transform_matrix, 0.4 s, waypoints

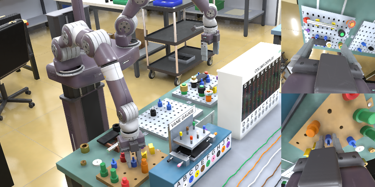R 504 -280 36, 0 -1 -100, -50 -86 0, 30. L 403 423 216, 0 0 -100, 0 -100 0, 94. Base. Camera 1320 -1019 892, -63 63 -46, 74 67 -10
right matrix: 0.865 -0.502 0.004 0.504 -0.502 -0.865 -0.007 -0.280 0.007 0.004 -1.000 0.036; gripper: 0.030
left matrix: 1.000 0.000 -0.002 0.403 0.000 -1.000 -0.001 0.423 -0.002 0.001 -1.000 0.216; gripper: 0.094
base: 0.000 0.000 0.000

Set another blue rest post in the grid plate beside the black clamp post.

right matrix: 0.865 -0.502 0.004 0.504 -0.502 -0.865 -0.007 -0.280 0.007 0.004 -1.000 0.044; gripper: 0.000
left matrix: 1.000 0.000 -0.001 0.403 0.000 -1.000 -0.001 0.423 -0.001 0.001 -1.000 0.216
